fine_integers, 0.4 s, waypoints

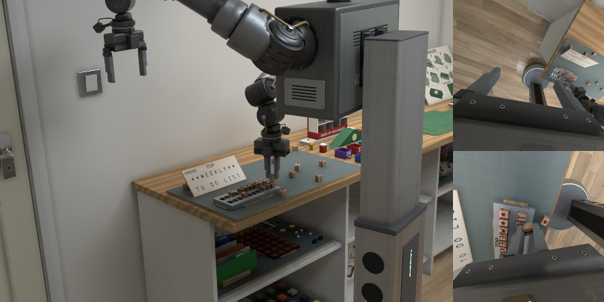R 358 -125 84, 0 0 -100, -97 -23 0, 19. L 564 289 472, 0 0 -100, 0 -100 0, 110. Base. Camera -715 1408 750, 61 -74 -30, -78 -63 -4
35822,-12494,8384,24628,-19435,13,1882,56362,28923,47216,31415,4,-9,11000,0,0,0

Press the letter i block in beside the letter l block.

39231,-1627,8170,20967,-23373,-31,983,56331,28898,47236,31411,2,-8,11000,-4,-1,-2
